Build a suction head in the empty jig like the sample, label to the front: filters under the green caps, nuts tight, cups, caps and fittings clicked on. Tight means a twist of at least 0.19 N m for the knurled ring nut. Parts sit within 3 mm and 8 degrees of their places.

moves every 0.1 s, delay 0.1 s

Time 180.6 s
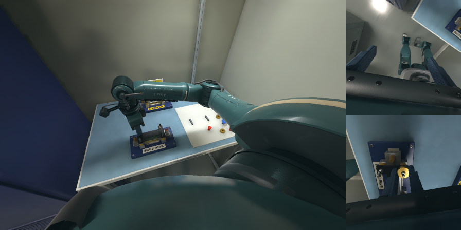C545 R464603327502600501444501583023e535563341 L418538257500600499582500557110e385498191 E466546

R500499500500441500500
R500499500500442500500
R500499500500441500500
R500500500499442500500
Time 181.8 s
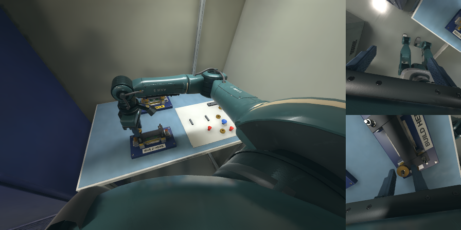C545 R464603327503600501513501401033e536553344 L418538257500600499582500557110e385498191 E466546

R500500500500441500500
R500500500500442500500
R500500500500441500500
R500500500500441500500
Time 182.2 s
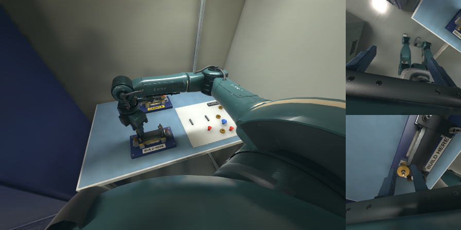C545 R464603327502600501586498448033e536551345 L418538257500600499582500557110e385498191 E466546

R500500500499442500500
R500500500499442500500
R500500500500441500500
R500500500500441500500
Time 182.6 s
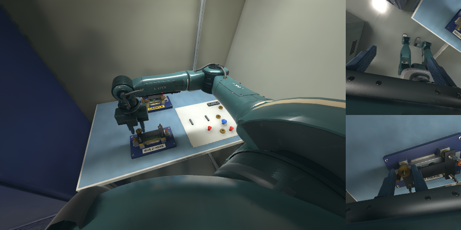C545 R464603327502600500594498534033e536549345 L418538257500600499582500557110e385498191 E466546

R500500500500441500500
R500499500500450500467
R500500500500490500500
R499500500500535500500
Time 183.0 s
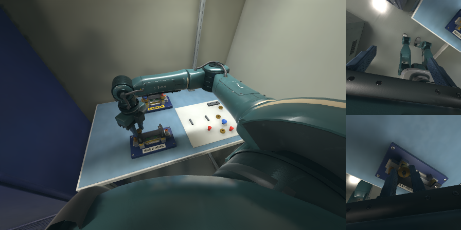C545 R464603327502600501546498589025e536548345 L418538257500600499582500557110e385498191 E466546

R499500499500556500500
R499500499500560500500e500501500
R499500499500560500500
R499500499500560500500
